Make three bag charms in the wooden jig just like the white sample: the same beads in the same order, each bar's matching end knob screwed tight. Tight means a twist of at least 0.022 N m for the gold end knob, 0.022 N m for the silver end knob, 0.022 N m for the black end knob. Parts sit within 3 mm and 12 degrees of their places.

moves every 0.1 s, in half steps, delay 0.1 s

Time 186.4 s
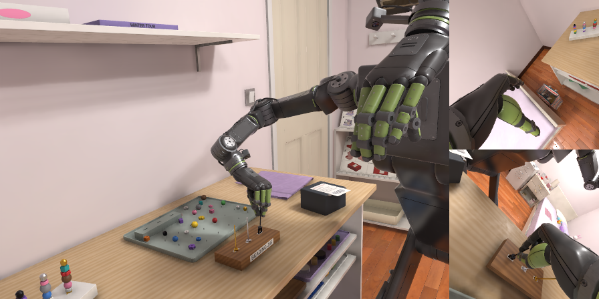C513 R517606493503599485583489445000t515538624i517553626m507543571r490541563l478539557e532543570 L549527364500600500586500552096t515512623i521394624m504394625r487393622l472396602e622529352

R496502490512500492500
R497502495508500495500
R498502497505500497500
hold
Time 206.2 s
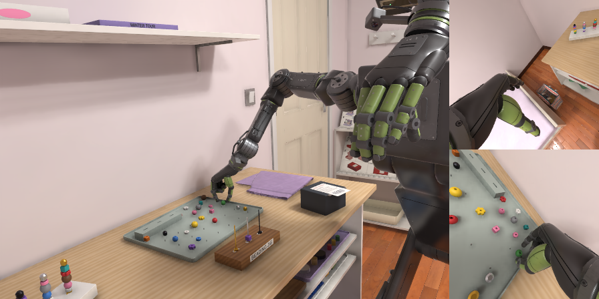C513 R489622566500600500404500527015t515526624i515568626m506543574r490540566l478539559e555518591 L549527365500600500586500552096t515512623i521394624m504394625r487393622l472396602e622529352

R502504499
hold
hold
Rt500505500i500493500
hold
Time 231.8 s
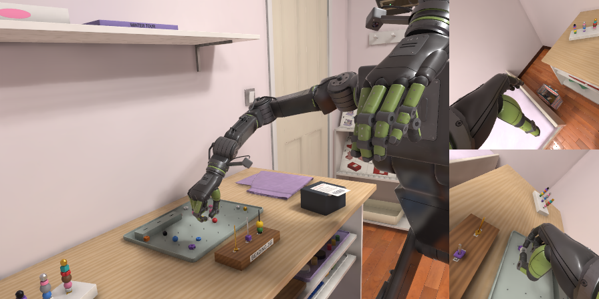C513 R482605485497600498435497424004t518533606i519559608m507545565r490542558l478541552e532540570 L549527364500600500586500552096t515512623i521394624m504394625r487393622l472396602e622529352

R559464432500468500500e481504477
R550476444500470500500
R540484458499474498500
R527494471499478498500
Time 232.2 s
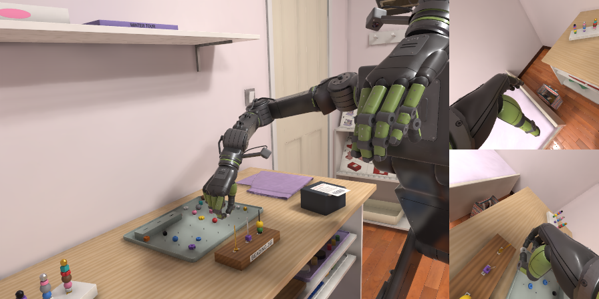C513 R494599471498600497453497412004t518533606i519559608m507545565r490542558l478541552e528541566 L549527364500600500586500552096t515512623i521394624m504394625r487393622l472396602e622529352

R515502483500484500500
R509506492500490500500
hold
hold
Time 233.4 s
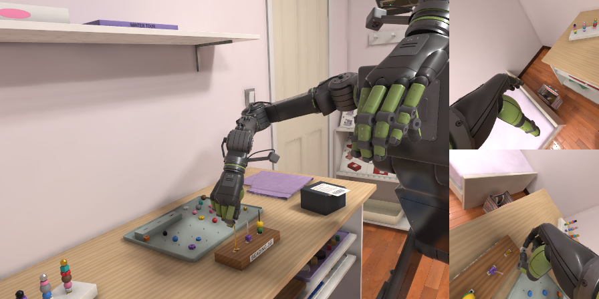C513 R496602468495599514463511408004t518533606i519559608m507545565r490542558l478541552e524544558 L549527364500600500586500552096t515512623i521394624m504394625r487393622l472396602e622529352

R504508502
R503508501500500500500
R503508501
R502508499
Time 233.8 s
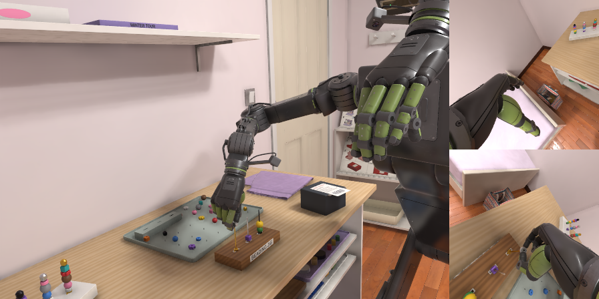C513 R497605468495599515462512408004t519533606i518559608m507545565r490542558l478541552e524545557 L549527364500600500586500552096t515512623i521394624m504394625r487393622l472396602e622529352

R500508500
R501508502
R503508501
R503508501
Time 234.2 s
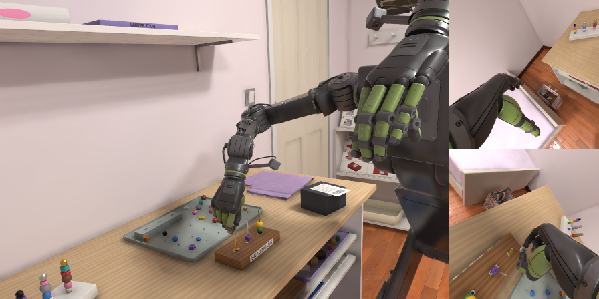C513 R497607468495599515462512408004t519534606i518559608m507545565r490542558l478541552e524546557 L549527364500600500586500552096t515512623i521394624m504394625r487393622l472396602e622529352

R503508501
hold
R502500499
hold
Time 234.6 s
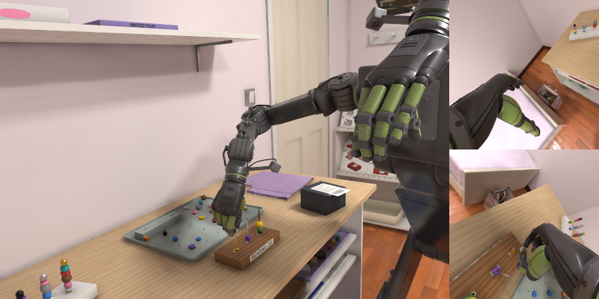C513 R497608468495599515462512408004t519534606i518559608m507545565r490542558l478541552e524546557 L549527364500600500586500552096t515512623i521394624m504394625r487393622l472396602e622529352

hold
R501498502
Rt499501499i500498499
Rt500500501i500499500
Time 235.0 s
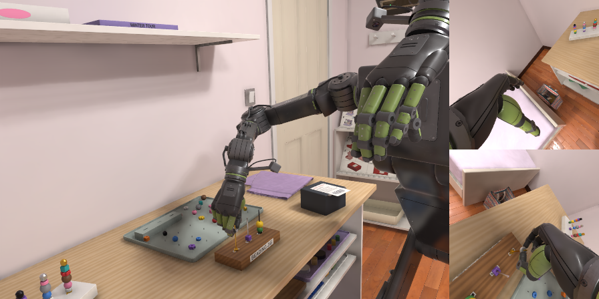C513 R496608468495599515462512408004t519534606i518559608m507545565r490542558l478541552e524546557 L549527364500600500586500552096t515512623i521394624m504394625r487393622l472396602e622529352

Rt500497501i500502500
Rt500495501i499504500
Rt500491500i499510499m500499502r500500502l500500502
Rt499493501i499509500m500499505r500498503l500499504
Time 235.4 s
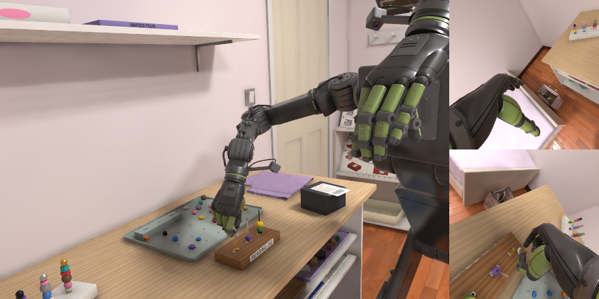C513 R496608468495599515462512408011t518528607i518564608m507545565r490542558l478541552e524546557 L549527364500600500586500552096t515512623i521394624m504394625r487393622l472396602e622529352

Rt499496500m500499507r500499506
Rm500500506l501498504
R503496501t499500499m500500504r500500504
Rl501499503
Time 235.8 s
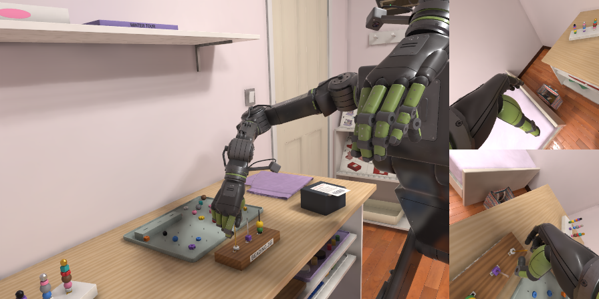C513 R497608468495599515462512408018t517524607i517570608m507544573r490541564l479539558e524546557 L549527364500600500586500552096t515512623i521394624m504394625r487393622l472396602e622529352

R503492501m500500501r500500502l500500502
R502488499m500500501
R499480503
R498468508
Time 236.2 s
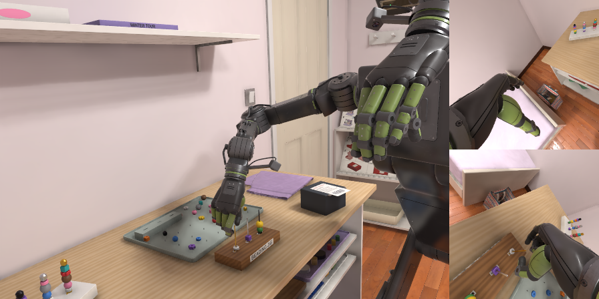C513 R496606468495599515462512408017t517524606i517570608m507544574r490541566l479539559e524546557 L549527364500600500586500552096t515512623i521394624m504394625r487393622l472396602e622529352

R491468527500502500500
R478480554498504501500
R466492581496508500500
R457502601494512499500
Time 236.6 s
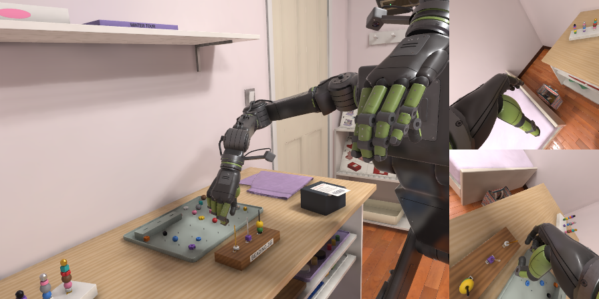C513 R492602479495599514459511409017t517524606i517570608m507544574r490541566l479539559e528541565 L549527364500600500586500552096t515512623i521394624m504394625r487393622l472396602e622529352

R454510610494516499500
R452514611494516499500
R451516609494516499500
R453516608494516499500
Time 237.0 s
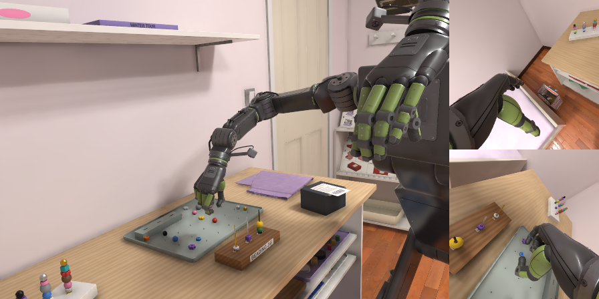C513 R481605502498599510449508414017t517524606i517570608m507544574r490541566l479539559e536535577 L549527365500600500586500552096t515512623i521394624m504394625r487393622l472396602e622529352

R454516610496516500500
R456516609494516502500
R454518607494516502500
R453518608496516500500
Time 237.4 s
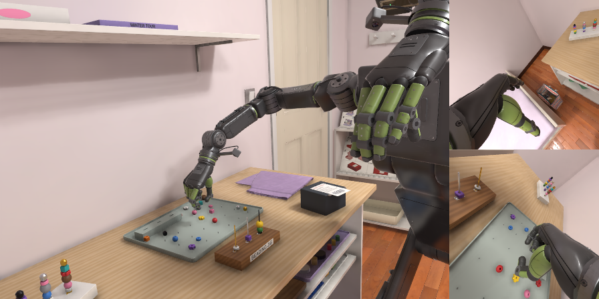C513 R470609526499600506439504421017t517524606i517570608m507544574r490541566l479539559e541531582 L549527365500600500586500552096t515512623i521394624m504394625r487393622l472396602e622529352

R453518608496514500500
R456520609494514502500
R459522600494516502500
R463522587495516503500e486516485
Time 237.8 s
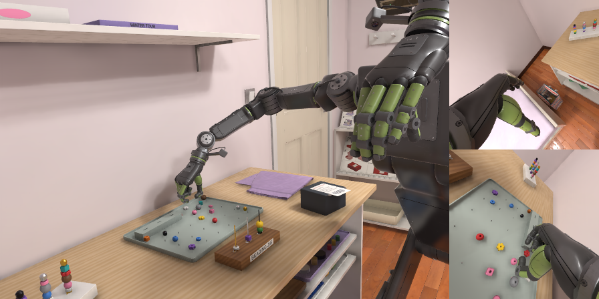C513 R459615551499600501429500429017t517524606i517570608m507544574r490541566l479539559e541533582 L549527365500600500586500552096t515512623i521394624m504394625r487393622l472396602e622529352

R471520570495514503500e485518484
R478516552497514502500e489522486
R490520533498512501500
R495514518498508501500
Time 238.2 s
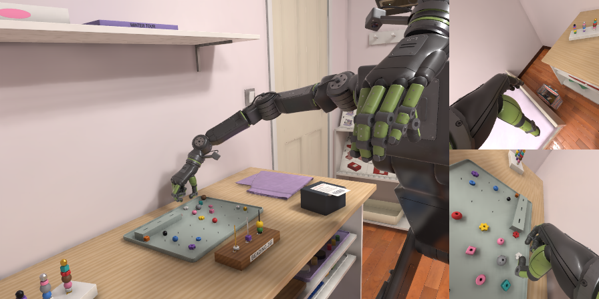C513 R454619561498600499423497436017t517524606i517570608m507544574r490541566l479539559e539537579 L549527365500600500586500552096t515512623i521394624m504394625r487393622l472396602e622529352

R498508508498504501500
hold
hold
R503498498
hold
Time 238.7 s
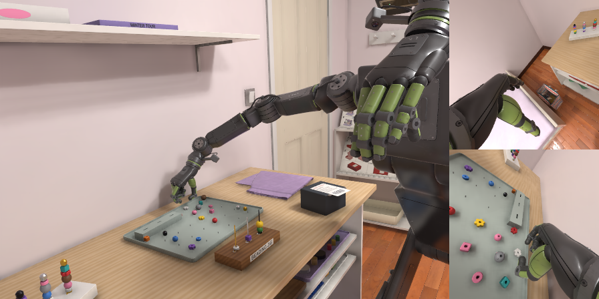C513 R454620562497600498422497437017t517524606i517570608m507544574r490541566l479539559e538539578 L549527365500600500586500552096t515512623i521394624m504394625r487393622l472396602e622529352

hold
hold
R502508499
R502520499
R502528499
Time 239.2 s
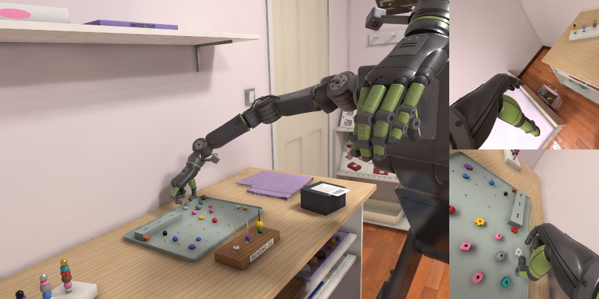C513 R454623562497600498422497437017t517524606i517570608m507544574r490541566l479539559e538540577 L549527365500600500586500552096t515512623i521394624m504394625r487393622l472396602e622529352

R502526499
R503522498
R502512499
R502504499
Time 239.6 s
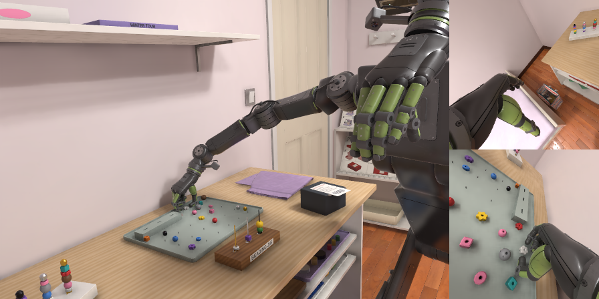C513 R453628561497600498422497437017t517524606i517570608m507544574r490541566l479539559e537544575 L549527365500600500586500552096t515512623i521394624m504394625r487393622l472396602e622529352

hold
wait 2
Rt501504501i501495500
hold
Ri500495500
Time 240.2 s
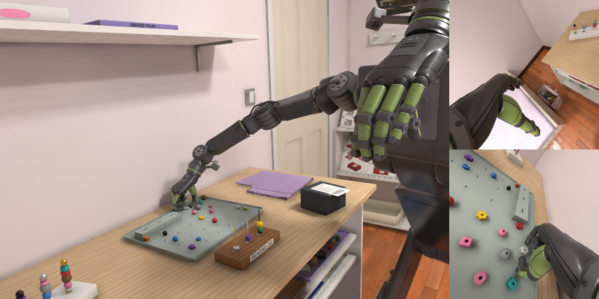C513 R453628562497600498422497437015t517526606i518567608m507544574r490541566l479539559e537544575 L549527365500600500586500552096t515512623i521394624m504394625r487393622l472396602e622529352

Rt500503500i500495500
Ri500495500
Rt500498500i501495500
Rt500499500i500499499
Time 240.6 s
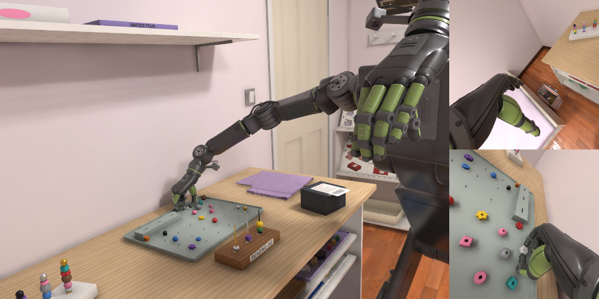C513 R453628562497600498422497437010t517528606i518562608m507544574r490541566l479539559e537544575 L549527365500600500586500552096t515512623i521394624m504394625r487393622l472396602e622529352

Rt500502499i500498498m500500497r500500497l500500498
Ri500499499l501500497
Rt501504499i501497499m500500497
Rt501503500m500500497r500500497l501501498
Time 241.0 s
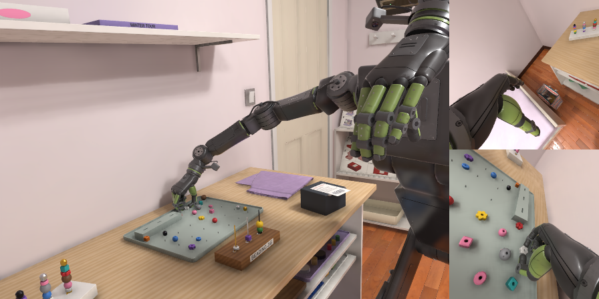C513 R453628562497600498422497437009t517529605i518562607m507544571r490541563l479539557e537544575 L549527365500600500586500552096t515512623i521394624m504394625r487393622l472396602e622529352

R503494498m500500497l500500498
R503488498i500496499m500500497r500500497l500500498
R506478494500496500500m500500497r499500497l500500498
R513466483500488500500
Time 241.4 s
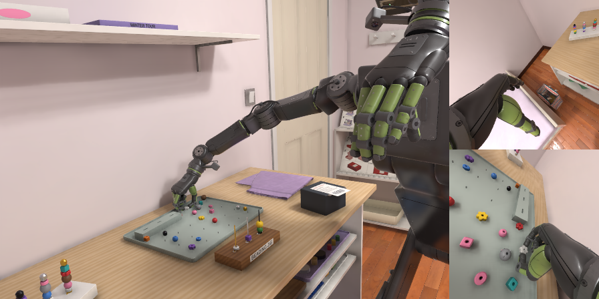C513 R453627561498600498423497437008t518530606i518562608m507544568r491540560l479540555e537543576 L549527365500600500586500552096t515512623i521394624m504394625r487393622l472396602e622529352

R524460463500478500500t499501499i501495498m500500497r500501498l500501498
R536458444501468502500
R549458424500460500500
R561456406500458500500m500501499r499501499l500501499
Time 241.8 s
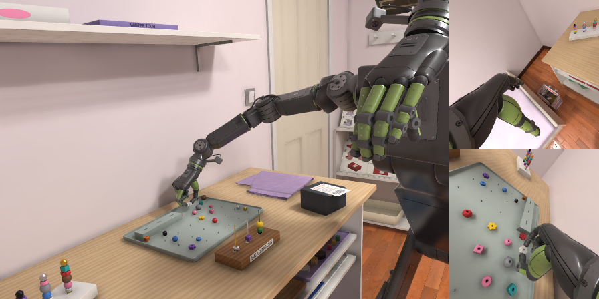C513 R459619552497600498436497423008t518530606i518562608m507544565r490541558l479541553e540536580 L549527365500600500586500552096t515512623i521394624m504394625r487393622l472396602e622529352

R568456398500458500500
R570458394499458498500
R569460392499458498500
R567460393497460499500
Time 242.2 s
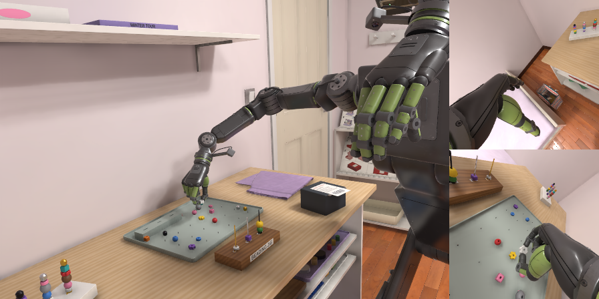C513 R473611530499600498463497407009t518530606i518562608m507545564r490542557l478542552e542531583 L549527365500600500586500552096t515512623i521394624m504394625r487393622l472396602e622529352

R569462392499460498500
R569462392499458498500
R567462393500458500500e477514479
R569462392500460500500e469516470
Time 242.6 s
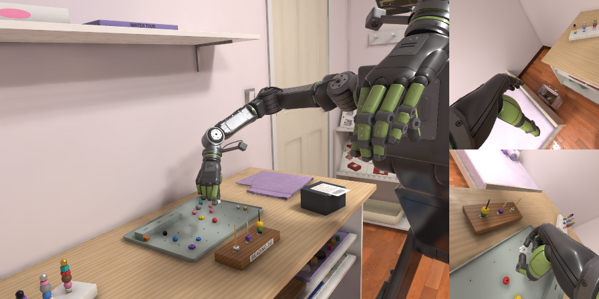C513 R488603507500600497493497400009t518530606i518562608m507545564r490542557l478542552e539533580 L549527365500600500586500552096t515512623i521394624m504394625r487393622l472396602e622529352

R565468397499460498500e465522463
R560476407499458498500
R548482427500460500500
R536490444498466501500
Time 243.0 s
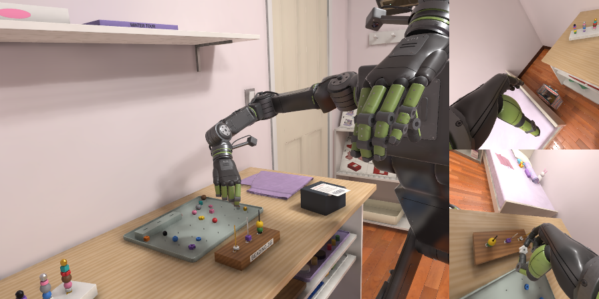C513 R501597487501600497523497403009t518530606i518562608m507545564r490542557l478542552e532538571 L549527364500600500586500552096t515512623i521394624m504394625r487393622l472396602e622529352

R527498461499472498500
R517504478499480498500
R510506489500488500500
R505504497500494500500
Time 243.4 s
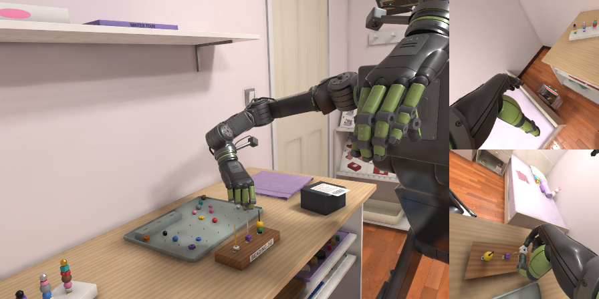C513 R506597479502600497541496409009t518530606i518562608m507545564r490542557l478542552e528541566 L549527364500600500586500552096t515512623i521394624m504394625r487393622l472396602e622529352

hold
hold
hold
R503502501
R503506501
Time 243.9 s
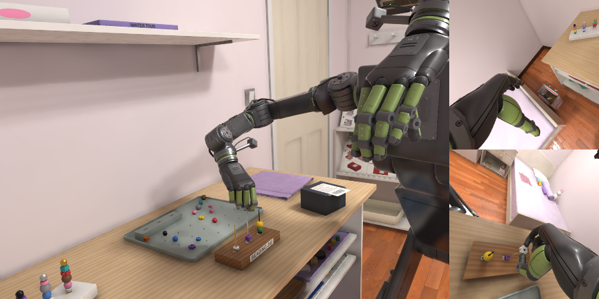C513 R506598479502600497542496409009t518530606i518562608m507545564r490542557l478542552e528542566 L549527364500600500586500552096t515512623i521394624m504394625r487393622l472396602e622529352

R503508501
R502508499
R502510499
R503510501
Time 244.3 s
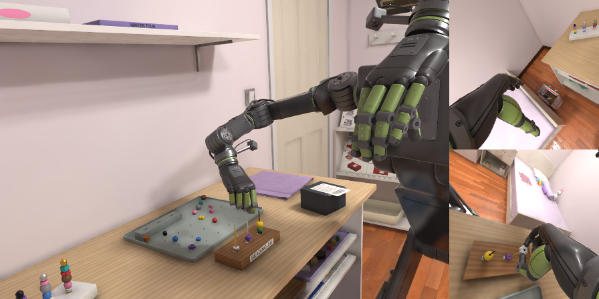C513 R506600479502600497542496409009t518530606i518562608m507545564r490542557l478542552e528543565 L549527364500600500586500552096t515512623i521394624m504394625r487393622l472396602e622529352

R503508501
R503508501
R502508499
R502508499
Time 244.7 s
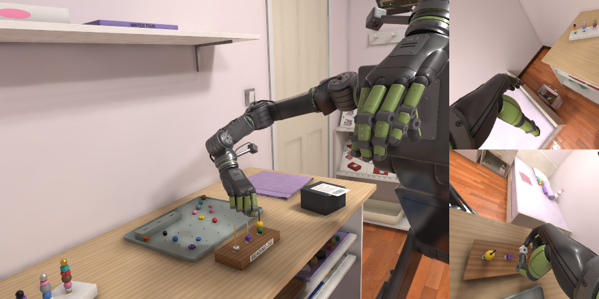C513 R506603479502600497542496409009t518530606i518562608m507545564r490542557l478542552e528543565 L549527364500600500586500552096t515512623i521394624m504394625r487393622l472396602e622529352

R503508501
R503510501
R503510501
R503508501
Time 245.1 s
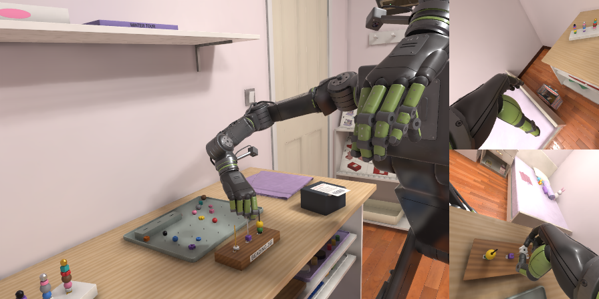C513 R506605479502600497542496409009t518530606i518562608m507545564r490542557l478542552e529544565 L549527364500600500586500552096t515512623i521394624m504394625r487393622l472396602e622529352

R501508502
R500508500
R502508499
R503508501
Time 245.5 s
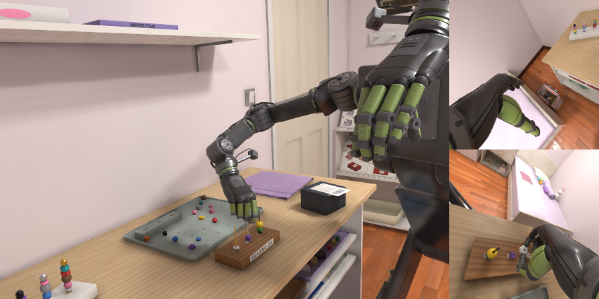C513 R506607479502600497542496409009t518530607i518562608m507545564r490542557l478542552e529545564 L549527364500600500586500552096t515512623i521394624m504394625r487393622l472396602e622529352

R503506501
hold
hold
hold
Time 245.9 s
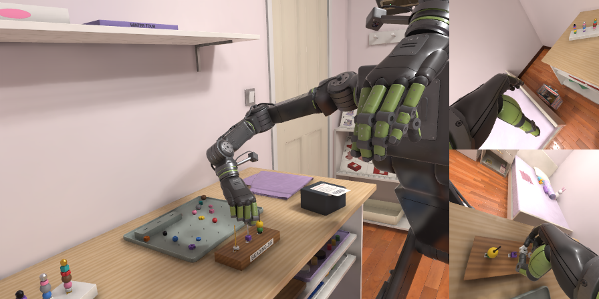C513 R506609479502600497542496409009t518530606i518562608m507545564r490542557l478542552e529546564 L549527364500600500586500552096t515512623i521394624m504394625r487393622l472396602e622529352

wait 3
Ri500498499
Rt500501500i500499500
Rt500498500i500502500
Rt500495500i500504500
Rt500494501i500504500
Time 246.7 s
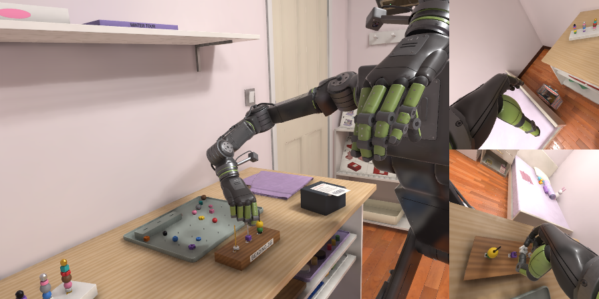C513 R506609479502600497542496409011t518529607i518564608m507545564r490542557l478542552e529546564 L549527364500600500586500552096t515512623i521394624m504394625r487393622l472396602e622529352

Rt499496500i499504500
Rt499500500m500499505r500500502l500499504
Rm500499507r500499506l500499503
Rm500499507l501498505
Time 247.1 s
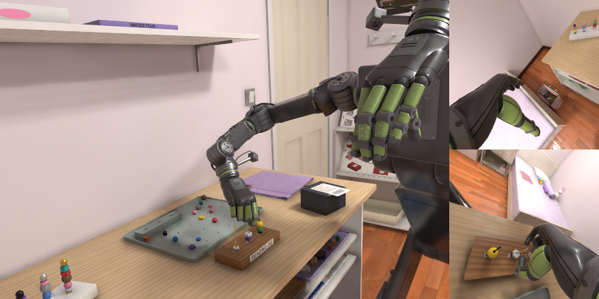C513 R506609479502600497542496409017t517525607i517568608m507544567r490542558l478541554e529546564 L549527364500600500586500552096t515512623i521394624m504394625r487393622l472396602e622529352

R503496501m500500505r500500504
R503492501m500500503r500500502l501499503
R502488499m500500502r500500502
R500480500l500500502
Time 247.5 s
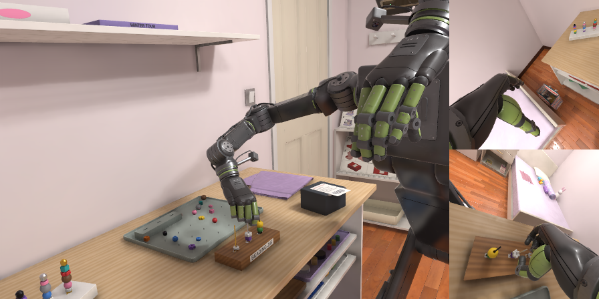C513 R506608479502600497542496409016t517525607i517568608m507544573r490541564l479539558e529545564 L549527364500600500586500552096t515512623i521394624m504394625r487393622l472396602e622529352

R498468501r500500502
R485470510500502500500r500499501
R460484523500506500500
R436504534500510500500e494496494
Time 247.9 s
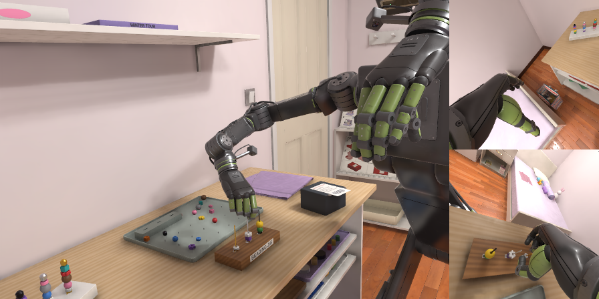C513 R504603480502600497541496409015t517526607i517568608m507544574r490540566l478539560e529544565 L549527364500600500586500552096t515512623i521394624m504394625r487393622l472396602e622529352

R420520542500512500500
R412532544500514500500
R413538546500516500500
R421540541501516502500
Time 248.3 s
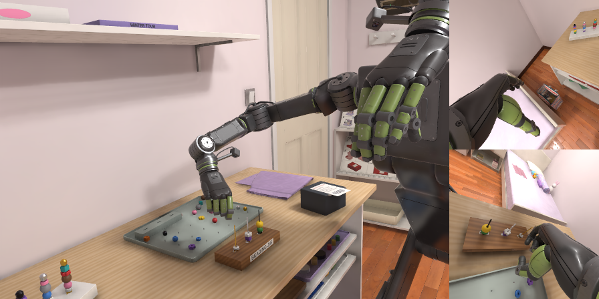C513 R486608489502600496532496405015t517526607i517568608m507544574r490540566l478539560e527546561 L549527364500600500586500552096t515512623i521394624m504394625r487393622l472396602e622529352

R433538536501516502500
R446534527501516502500
R462530519501514502500
R479524511501512502500
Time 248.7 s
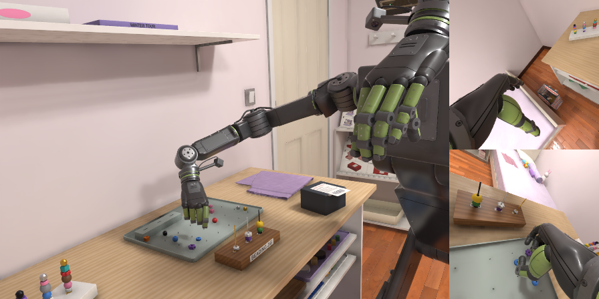C513 R471617496502600496521496402015t517526607i517568608m507544574r490540566l478539560e525550555 L549527365500600500586500552096t515512623i521394624m504394625r487393622l472396602e622529352

R490518506501508502500
R498510504501504502500
R500504500501502502500
hold
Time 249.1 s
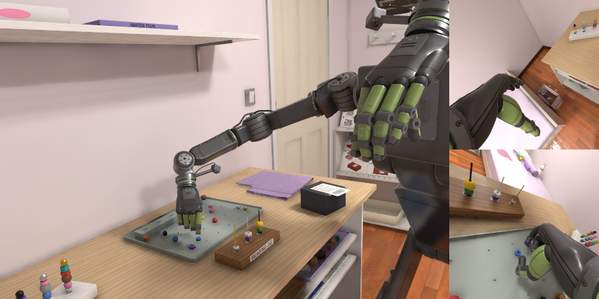C513 R469621497501600497516497401015t517526607i517568608m507544574r490540566l478539560e525551554 L549527365500600500586500552096t515512623i521394624m504394625r487393622l472396602e622529352

hold
hold
R503508498t500502499i500498499
R503520498t501504498i501495498m500500499r500500498l501500498
R503526498t500501499i500498499m500500501r501500500l501500500
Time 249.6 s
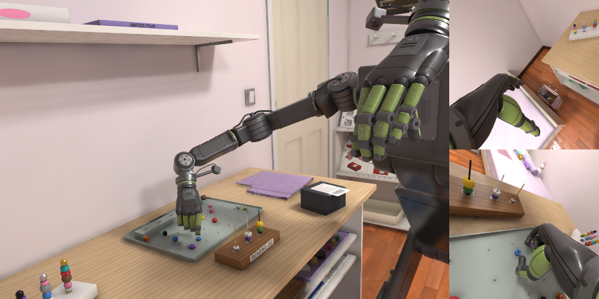C513 R469622497501600497516497401014t517526606i517567608m507544574r490540566l478539560e525553553 L549527365500600500586500552096t515512623i521394624m504394625r487393622l472396602e622529352

R502526499t500503499i500497499m500500499r500500499l500500499
R502522499t500499501i500502501m500500501r500500501l500500501
R503514498
hold
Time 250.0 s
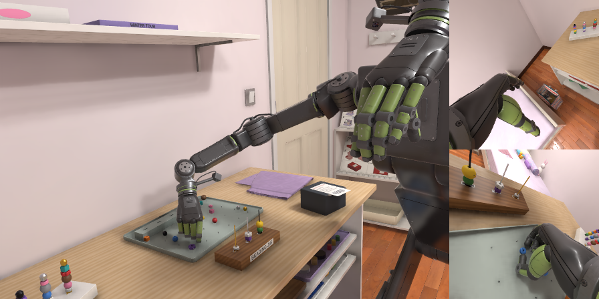C513 R469628497501600497515497401011t517528606i518565607m507543574r490540565l479539559e525555551 L549527364500600500586500552096t515512623i521394624m504394625r487393622l472396602e622529352

R503500501
hold
hold
Rt500504501i500495500
hold
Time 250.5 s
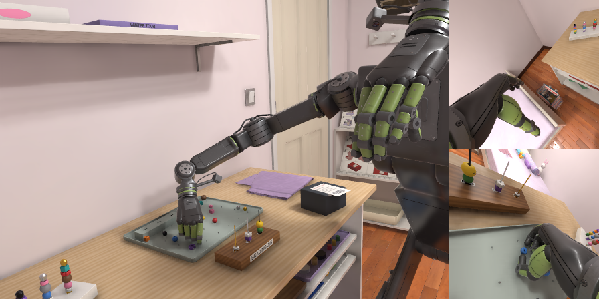C513 R469628497501600497515497401012t517528606i518566608m507544574r490540566l479539559e525555551 L549527364500600500586500552096t515512623i521394624m504394625r487393622l472396602e622529352

Ri500495500
Ri501495500
Rt501502500i501495500
Rt500498500i500495500
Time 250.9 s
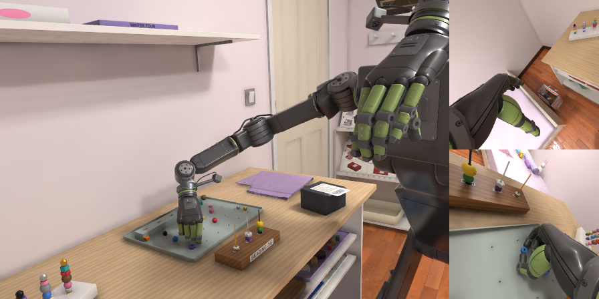C513 R469628497501600497515497401005t517532606i518560608m507544574r490540566l479539559e525555551 L549527365500600500586500552096t515512623i521394624m504394625r487393622l472396602e622529352

Rt500500499i500499499
Rt500502498i500498498m500500497r500500497l500500498
Rl501500497
Rt501504499i501497499m500500497r500500497
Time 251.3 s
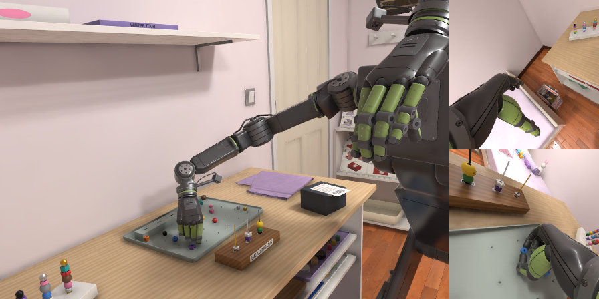C513 R469628497501600497516497401004t517532605i518559607m507544572r490540564l479539558e525555551 L549527364500600500586500552096t515512623i521394624m504394625r487393622l472396602e622529352

Rm500500497r500500497l501501497
Rm500500497r500500497
Rm500500497l500500498
Ri500496499m500500497r500501497l500500498
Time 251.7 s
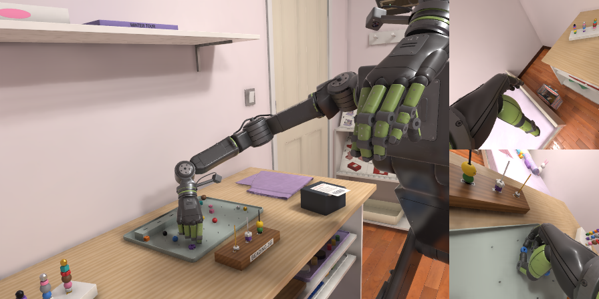C513 R469628497501600497515497401003t518533606i519559607m507544568r490540560l479540555e525555551 L549527365500600500586500552096t515512623i521394624m504394625r487393622l472396602e622529352

R503496501e497492499
R503488501t500501499m500500497l500501498
R506478498498498501500
R517466496498492501500m500501498r500501499l500501499
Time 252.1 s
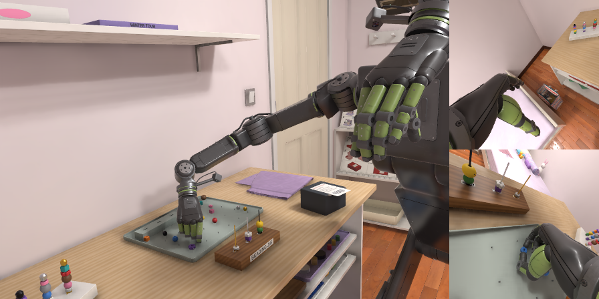C513 R469626497501600497516497401003t518533606i518559608m507544565r490541558l478541553e525553552 L549527364500600500586500552096t515512623i521394624m504394625r487393622l472396602e622529352

R533456496500482500500
R552446493500476500500
R573440489500472500500
R591436487500470500500
